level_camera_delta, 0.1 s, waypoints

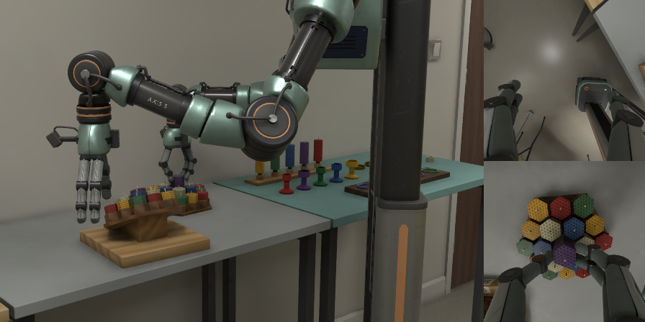R -187 514 2100, 0 100 0, 76 0 65, 30, tips 0 -23 145, 12 24 147, -12 23 147. L -256 360 1261, 0 100 0, 3 0 100, 126, tips 0 75 145, 12 -74 147, -12 -74 147. Base. Camera 608, 0 22 98, 100 -1 0

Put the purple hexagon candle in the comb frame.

R500509499499499500484t500506498i500495499m500495499 L500500500 B500500500
